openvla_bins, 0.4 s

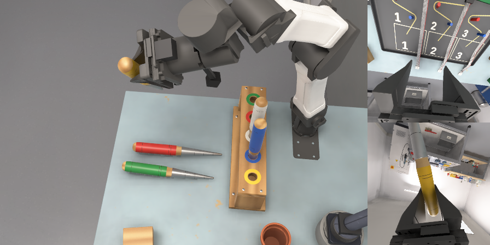R -84 -89 731, -92 13 38, 9 99 -12, 27. L -63 432 756, -4 53 85, -10 84 -53, 75. Camera 1795, -2 -51 -86

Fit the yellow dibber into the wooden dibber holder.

190 156 94 108 103 125 58 128 128 128 128 128 128 255
